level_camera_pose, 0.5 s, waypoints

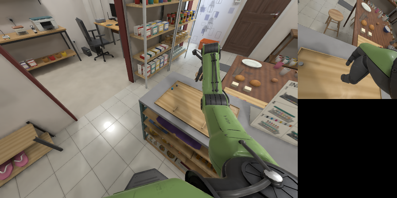R 352 430 563, -20 97 -14, 82 25 51, 18, tips 15 24 124, 15 70 126, 6 43 74, -10 40 66. Base. Camera 584, 0 75 66, 100 0 0
R588608391480597486582525551018t500500500i500500500m500500500r500500500 B500500500

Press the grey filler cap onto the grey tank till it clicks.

R567620409484599502563509577018i500499500
